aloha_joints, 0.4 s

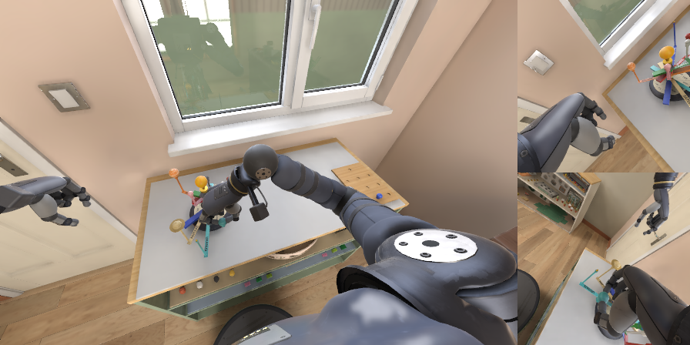R joints 41 32 -41 132 66 -89 0, 374 -46 191, 0 1 -100, 28 96 1, 8, tips 18 31 107, 18 62 108, 7 45 63, -10 43 55, -22 41 51. L joints 53 60 -34 122 66 -84 28, 501 252 270, 2 -1 -100, -94 33 -2, 20, tips 15 -22 125, 15 -72 126, 6 -43 74, -10 -40 66, -21 -39 60. Torso joints 712. Base. Head -26 46. Camera 123 -35 625, 63 -30 -72, -43 -90 0
[0.916, 1.054, -0.596, 2.128, 1.160, -1.470, 0.495, 0.21, 0.015, -0.022, 0.125, 0.015, -0.072, 0.126, 0.006, -0.043, 0.074, -0.010, -0.040, 0.066, -0.021, -0.039, 0.060, 0.711, 0.560, -0.711, 2.301, 1.156, -1.556, -0.005, 0.08, 0.018, 0.031, 0.107, 0.018, 0.062, 0.108, 0.007, 0.045, 0.063, -0.010, 0.043, 0.055, -0.022, 0.041, 0.051, 0.712, 0.000, 0.000, 0.000, -0.449, 0.801]

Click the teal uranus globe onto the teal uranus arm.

[0.916, 1.053, -0.596, 2.128, 1.160, -1.470, 0.496, 0.21, 0.015, -0.022, 0.125, 0.015, -0.072, 0.126, 0.006, -0.043, 0.074, -0.010, -0.040, 0.065, -0.021, -0.039, 0.060, 0.759, 0.377, -0.836, 2.237, 1.015, -1.585, 0.084, 0.00, 0.017, 0.037, 0.104, 0.019, 0.052, 0.104, 0.007, 0.045, 0.063, -0.010, 0.043, 0.055, -0.022, 0.041, 0.051, 0.712, 0.000, 0.000, 0.000, -0.452, 0.801]
